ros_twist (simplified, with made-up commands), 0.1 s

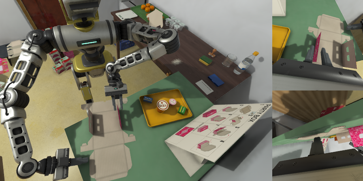R 596 -153 867, 11 86 -50, -99 12 0, 0. L 414 59 933, 70 -10 -71, -14 -99 0, 24. Base. Camera 735 -4 1570, -51 25 -82, 34 94 7

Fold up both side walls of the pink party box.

right_twist: {linear: {x: 0.000, y: 0.000, z: 0.000}, angular: {x: 0.00, y: 0.00, z: 0.00}}
right_gripper: {position: 0.000}
left_twist: {linear: {x: 0.000, y: 0.000, z: 0.000}, angular: {x: 0.00, y: 0.00, z: 0.00}}
left_gripper: {position: 0.024}
cmd_vel: {linear: {x: 0.000, y: 0.000}, angular: {z: 0.00}}
